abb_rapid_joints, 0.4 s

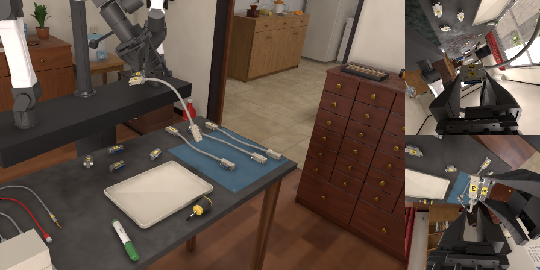R joints 43 -4 95 53 89 30, 302 -35 296, 41 42 -81, -31 90 31, 24. L joints 47 -24 141 -5 66 -30, 275 1 254, 28 -89 -35, 93 17 33, 54. Camera 1087 -762 617, -51 73 -46, 79 60 8
T_ROB_R: MoveAbsJ [43.5,-4.3,95.4,53.2,88.6,29.9], vmax, fine, tool0;
T_ROB_R: g_MoveTo 24.3;
T_ROB_L: MoveAbsJ [46.7,-23.8,141.0,-4.6,66.2,-30.2], vmax, fine, tool0;
T_ROB_L: g_MoveTo 54.0;

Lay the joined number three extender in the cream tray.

T_ROB_R: MoveAbsJ [43.5,-3.7,95.6,52.9,88.7,30.1], vmax, fine, tool0;
T_ROB_L: g_MoveTo 44.0;
